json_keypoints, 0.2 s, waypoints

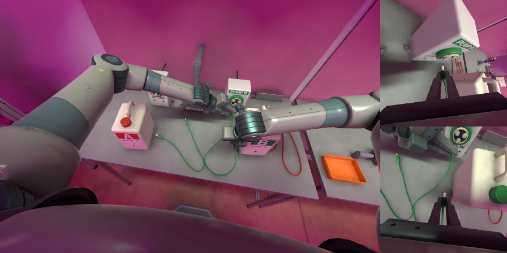R 481 -130 139, 34 -6 -94, 7 -99 9, 14. L 676 -128 112, 29 -73 -62, 0 -64 76, 14. Base. Camera 128 12 727, 56 10 -82, 17 -99 0
{"right": {"points": [440.8, -122.5, 251.4, 480.1, -112.7, 137.1, 482.6, -146.8, 140.2]}, "left": {"points": [641.3, -39.9, 186.0, 676.5, -138.6, 125.1, 676.5, -116.6, 99.0]}, "base": [0.0, 0.0, 0.000]}

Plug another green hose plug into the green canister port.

{"right": {"points": [432.1, -126.5, 230.1, 470.7, -121.0, 116.2, 472.4, -141.2, 117.6]}, "left": {"points": [652.6, -43.9, 135.6, 685.9, -150.1, 89.8, 686.0, -140.6, 72.1]}}
